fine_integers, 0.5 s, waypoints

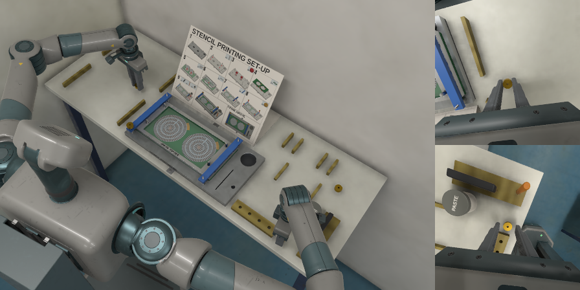R 370 -488 35, 0 0 -100, -100 1 0, 44. L 700 292 36, 1 0 -100, 26 96 0, 26. Base. Camera -203 -545 1339, 50 26 -83, 46 -89 0
37028,-48793,3479,-22047,22365,3,4384,69963,29213,3566,4172,31046,-3,2576,0,0,0

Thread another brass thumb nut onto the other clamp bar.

36997,-48702,1479,-22037,22370,23,1784,69898,24460,9235,-6820,30594,84,1803,-3,-14,3
